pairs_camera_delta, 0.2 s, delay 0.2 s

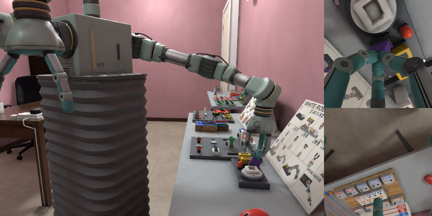R -232 -12 432, 1 98 19, 90 -10 43, 142, tips 0 -82 147, 71 41 147, -71 41 147. L 353 173 824, -5 98 20, -98 -8 15, 0, tips 0 7 147, 6 -4 147, -6 -4 147. Base. Camera 413, -2 -98 -18

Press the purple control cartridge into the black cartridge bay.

R: position x=+0 y=+0 z=+0 | L: position x=-4 y=+5 z=+2 rotation rx=+0.1 ry=-0.1 rz=-0.3 thumb thumb_x=+0 thumb_y=-4 thumb_z=-3 index index_x=-6 index_y=+4 index_z=-3 middle middle_x=+6 middle_y=+4 middle_z=-3 | base forward=+0 left=+0 turn_left=+0.0
